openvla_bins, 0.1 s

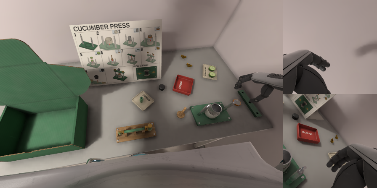R 438 -4 505, 0 52 85, -41 -78 48, 58, tips 15 10 125, 21 83 126, 4 83 126. L -124 -399 197, 5 10 99, -11 99 -10, 96, tips 15 12 123, 21 -106 124, 4 -106 125. Base. Camera 560, 0 -52 -85

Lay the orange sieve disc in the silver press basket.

140 130 141 127 136 141 155 128 128 128 128 128 128 128 128 128 128 128 128 128 128 128 255 128 128 128 128 128 128 128 128 128 128 128 128
